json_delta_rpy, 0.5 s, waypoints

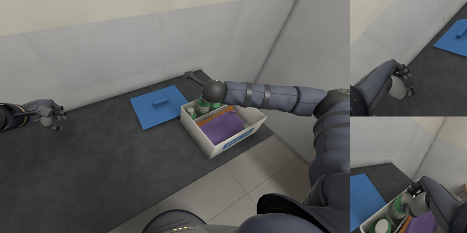R 568 -288 157, 34 4 -94, 62 -76 19, 25, tips 16 23 125, 20 63 126, 4 61 126, -12 56 121, -28 57 109. L 522 286 211, 13 -1 -99, -99 6 -13, 28, tips 15 -25 124, 21 -68 125, 4 -68 126, -12 -69 122, -28 -71 109. Base. Head -15 50. Camera 125 -20 607, 62 -17 -77, -26 -97 0

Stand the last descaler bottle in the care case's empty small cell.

{"right": {"position": {"x": -0.6, "y": -0.1, "z": -13.1}, "rotation": {"roll": 0.0, "pitch": -0.1, "yaw": 0.0}, "grip": 0.10, "thumb": {"thumb_x": 1.5, "thumb_y": 21.9, "thumb_z": -6.0}, "index": {"index_x": -0.3, "index_y": -15.2, "index_z": -5.1}, "middle": {"middle_x": 0.5, "middle_y": -4.8, "middle_z": -1.7}, "ring": {"ring_x": 0.0, "ring_y": 0.8, "ring_z": 0.0}, "little": {"little_x": 0.1, "little_y": 0.0, "little_z": 0.0}}, "left": {"position": {"x": -0.1, "y": 0.2, "z": 0.0}, "grip": 0.30, "thumb": {"thumb_x": -0.2, "thumb_y": 0.7, "thumb_z": 0.7}, "index": {"index_x": 0.1, "index_y": -0.1, "index_z": 0.2}, "ring": {"ring_x": 0.0, "ring_y": -0.1, "ring_z": 0.0}, "little": {"little_x": -0.4, "little_y": 0.0, "little_z": 0.1}}}
